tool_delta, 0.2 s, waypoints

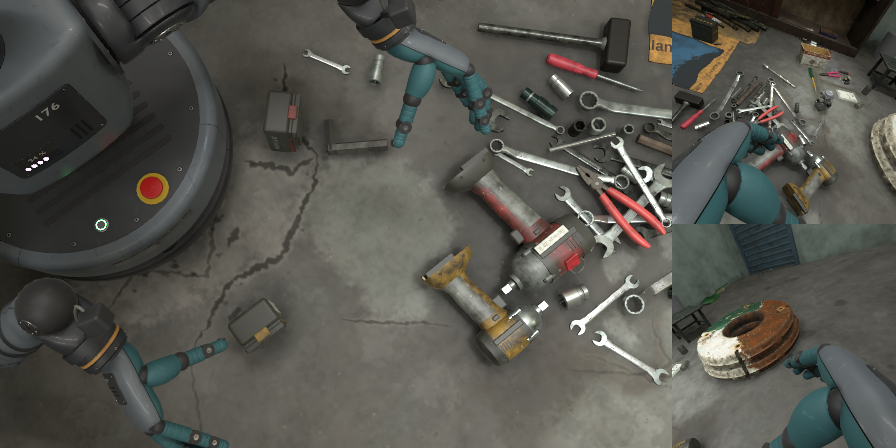R -151 783 -58, 81 58 2, 2 0 -100, 96, tips 15 -12 123, 21 106 124, 4 106 125, -13 107 122, -28 104 102. L 128 760 269, 6 63 -78, -95 -19 -23, 96, tips 15 12 123, 21 -106 124, 4 -106 125, -13 -107 122, -28 -104 102. Camera 1114, -1 98 19, 100 1 0

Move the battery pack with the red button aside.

R500500500500500500500 L485507503491496515500
